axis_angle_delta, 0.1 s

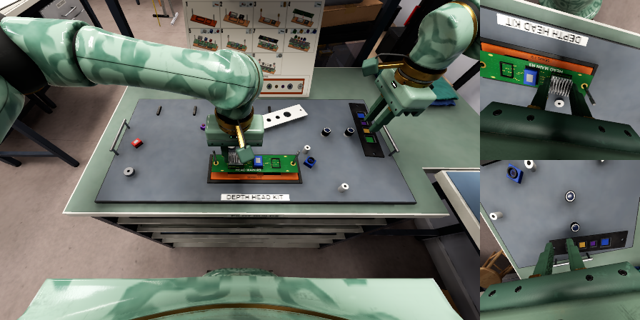R 496 -333 112, 0 1 -100, 100 -1 0, 25. L 417 10 73, -1 0 -100, 1 100 0, 35. Base. Head 0 58. Camera 171 0 454, 53 0 -85, 0 -100 0

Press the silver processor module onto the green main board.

right position: 0.0 0.0 0.0
left position: 0.1 0.0 -0.6; rotation: 0.01 -0.68 0.73 0.7; gripper: 2.5
head: -0.1 -0.2
